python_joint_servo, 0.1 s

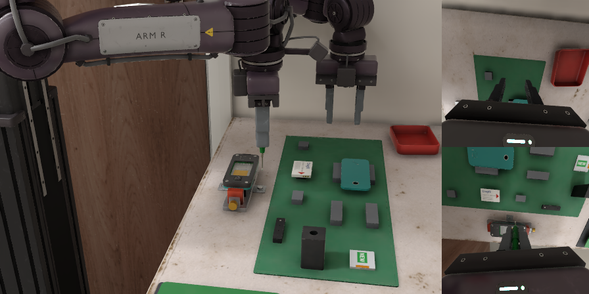R joints -3 -1 -29 93 -50 -92 -112, 340 4 110, 0 1 -100, 18 -98 -1, 13. L joints 8 6 0 76 -46 -81 -45, 470 215 65, 0 0 -100, 100 1 0, 42. Torso joints 889. Base. Camera 464 -847 496, -20 88 -42, 98 21 -4
right.servo_j([-0.044, -0.017, -0.509, 1.631, -0.870, -1.612, -1.947])
right.gripper.move(0.013)
left.servo_j([0.146, 0.109, -0.002, 1.320, -0.802, -1.421, -0.782])
left.gripper.move(0.042)
torso.move(0.889)
base.move(0.000, 0.000, 0.000)

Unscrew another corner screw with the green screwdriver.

right.servo_j([-0.100, 0.020, -0.423, 1.701, -0.709, -1.610, -1.722])
right.gripper.move(0.000)
